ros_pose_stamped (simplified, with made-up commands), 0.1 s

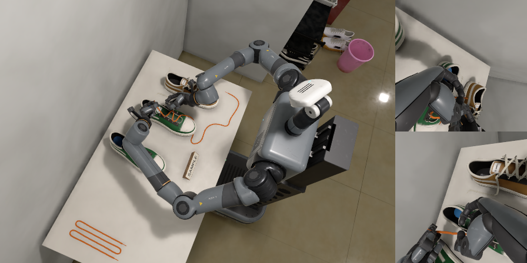R 550 -19 157, 61 73 -31, 34 -59 -73, 4, tips 17 32 107, 25 61 109, 6 44 75, -13 40 67. L 596 -1 186, -28 -95 -13, -53 4 84, 0, tips 17 -40 108, 24 -50 109, 6 -45 63, -14 -43 56. Base. Camera 324 526 1452, 3 -35 -93, -92 -38 11
right_pose: {position: {x: 0.5501, y: -0.0191, z: 0.1567}, orientation: {x: -0.809, y: 0.001, z: -0.378, w: 0.450}}
right_gripper: {position: 0.0037}
right_thumb: {thumb_x: 0.0172, thumb_y: 0.0320, thumb_z: 0.1073}
right_index: {index_x: 0.0252, index_y: 0.0606, index_z: 0.1088}
right_middle: {middle_x: 0.0056, middle_y: 0.0439, middle_z: 0.0750}
right_ring: {ring_x: -0.0131, ring_y: 0.0399, ring_z: 0.0668}
left_pose: {position: {x: 0.5959, y: -0.0013, z: 0.1862}, orientation: {x: 0.687, y: -0.304, z: 0.089, w: 0.654}}
left_gripper: {position: 0.0000}
left_thumb: {thumb_x: 0.0170, thumb_y: -0.0398, thumb_z: 0.1080}
left_index: {index_x: 0.0242, index_y: -0.0505, index_z: 0.1092}
left_middle: {middle_x: 0.0056, middle_y: -0.0450, middle_z: 0.0633}
left_ring: {ring_x: -0.0135, ring_y: -0.0426, ring_z: 0.0560}
base: {forward: 0.0000, left: 0.0000, turn_left: 0.000}

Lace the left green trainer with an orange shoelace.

right_pose: {position: {x: 0.5539, y: -0.0193, z: 0.1587}, orientation: {x: -0.796, y: 0.043, z: -0.385, w: 0.465}}
right_gripper: {position: 0.0040}
right_thumb: {thumb_x: 0.0171, thumb_y: 0.0320, thumb_z: 0.1076}
right_index: {index_x: 0.0253, index_y: 0.0602, index_z: 0.1089}
right_middle: {middle_x: 0.0056, middle_y: 0.0439, middle_z: 0.0751}
right_ring: {ring_x: -0.0133, ring_y: 0.0402, ring_z: 0.0665}
left_pose: {position: {x: 0.5957, y: -0.0011, z: 0.1864}, orientation: {x: 0.687, y: -0.304, z: 0.089, w: 0.653}}
left_thumb: {thumb_x: 0.0179, thumb_y: -0.0458, thumb_z: 0.1049}
left_index: {index_x: 0.0242, index_y: -0.0448, index_z: 0.1057}
left_middle: {middle_x: 0.0056, middle_y: -0.0450, middle_z: 0.0632}
left_ring: {ring_x: -0.0133, ring_y: -0.0419, ring_z: 0.0567}
base: {forward: -0.0001, left: 0.0000, turn_left: 0.000}
